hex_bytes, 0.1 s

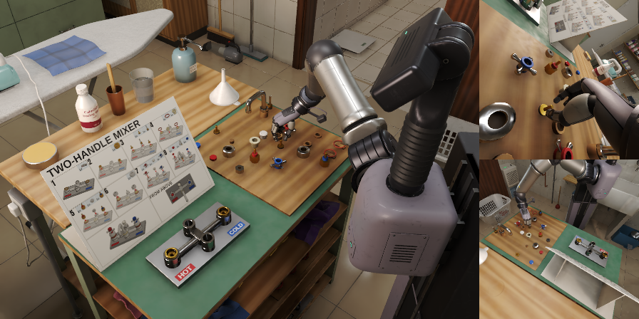R 130 955 1163, -7 100 -2, -98 -8 -20, 8, tips 13 25 104, 13 54 105, 5 37 63, -9 34 55. Base. Camera 1000, -1 67 74, 100 1 0

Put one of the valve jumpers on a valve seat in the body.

8017FE811800800800E62800800800800800800800800800800800800800800800
